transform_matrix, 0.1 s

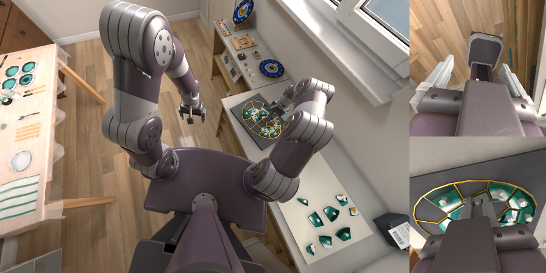R 518 -349 800, -1 0 -100, -75 -66 1, 21. L 327 126 964, 0 0 -100, 0 -100 0, 94. Base. Camera -2 9 1587, 36 6 -93, 17 -99 0
right matrix: 0.656 -0.755 -0.010 0.518 -0.755 -0.656 -0.001 -0.349 -0.006 0.008 -1.000 0.800; gripper: 0.021
left matrix: 1.000 0.000 -0.002 0.327 0.000 -1.000 0.001 0.126 -0.002 -0.001 -1.000 0.964; gripper: 0.094
base: 0.000 0.000 0.000

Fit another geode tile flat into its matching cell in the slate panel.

right matrix: 0.656 -0.755 -0.010 0.517 -0.755 -0.656 -0.001 -0.349 -0.006 0.008 -1.000 0.815
left matrix: 1.000 0.000 -0.001 0.326 0.000 -1.000 0.000 0.126 -0.001 0.000 -1.000 0.964
